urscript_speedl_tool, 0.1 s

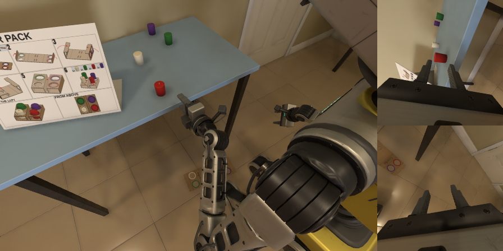R 474 787 592, -11 84 54, 16 -52 84, 51. L -32 482 435, -49 15 86, 8 99 -13, 41. Base. Camera 1336, -1 82 57, 100 2 0

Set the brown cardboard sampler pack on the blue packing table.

speedl(in_tool([-0.157, -0.160, 0.144, 0.60, -0.30, 0.33]), a=5) # right
rq_move(137) # right
speedl(in_tool([0.000, 0.000, 0.000, 0.00, 0.00, 0.00]), a=5) # left
rq_move(161) # left
set_base([0.000, 0.000, 0.00])
